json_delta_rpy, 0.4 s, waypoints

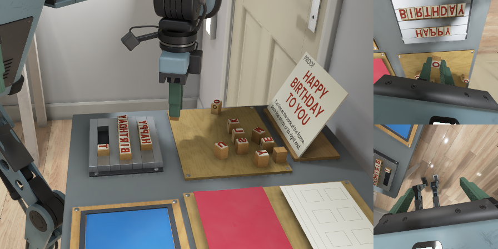R 387 -192 194, 0 0 -100, 0 -100 0, 110. L 498 156 75, 0 0 -100, -48 88 0, 20. Base. Camera 963 -470 493, -50 71 -51, 81 59 4

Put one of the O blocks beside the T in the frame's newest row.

{"right": {"position": {"x": -0.1, "y": -0.1, "z": -0.3}}, "left": {"position": {"x": -32.8, "y": -46.2, "z": 0.5}, "rotation": {"roll": 0.0, "pitch": 0.2, "yaw": 43.3}, "grip": 0.00}, "base": {"forward": -0.1, "left": -0.1, "turn_left": 0.0}}
